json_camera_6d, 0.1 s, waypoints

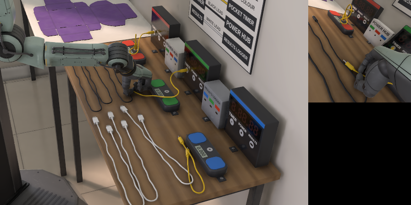R -79 -36 1661, -12 77 63, 67 -41 62, 0, tips 22 45 129, 25 64 131, 8 52 90, -13 48 80. Base. Camera 1702, 4 -82 -57
{"arm": {"position": [-0.079, -0.036, 1.661], "rotation": [-0.735, -0.489, 0.468, 0.668, -0.406, 0.624], "gripper": 0.000, "thumb": [0.022, 0.045, 0.129], "index": [0.025, 0.064, 0.131], "middle": [0.008, 0.052, 0.090], "ring": [-0.013, 0.048, 0.080]}, "base": [0.000, 0.000, 0.000]}

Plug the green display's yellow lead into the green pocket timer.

{"arm": {"position": [-0.079, -0.034, 1.663], "rotation": [-0.738, -0.487, 0.467, 0.665, -0.406, 0.627], "gripper": 0.000, "thumb": [0.022, 0.046, 0.129], "index": [0.026, 0.061, 0.130], "middle": [0.008, 0.052, 0.090], "ring": [-0.013, 0.048, 0.080]}, "base": [0.000, 0.000, 0.000]}
